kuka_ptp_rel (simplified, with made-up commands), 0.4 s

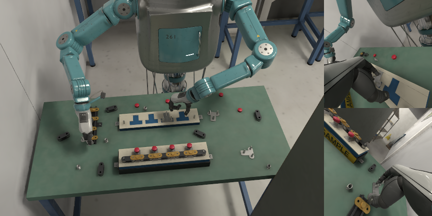R joints 19 61 -19 101 47 -58 22, 490 -428 69, 0 -4 -100, 100 0 0, 24, tips 15 20 124, 15 74 125, 6 45 63. L joints 78 19 -97 91 102 -50 -54, 382 -33 62, 5 -2 -100, 42 91 0, 34, tips 15 -13 124, 15 -81 125, 6 -44 74. Torso joints 369. Base. Camera 1254 -188 1170, -63 6 -78, 10 100 -1

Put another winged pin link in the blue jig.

R: PTP_REL {A1 -0.53, A2 3.07, A3 -1.76, A4 0.14, A5 13.51, A6 5.30, A7 -19.50}
R: GRIP(9.1)
L: PTP_REL {A1 1.95, A2 6.21, A3 -3.80, A4 9.40, A5 -13.00, A6 8.60, A7 24.53}
L: GRIP(34.5)
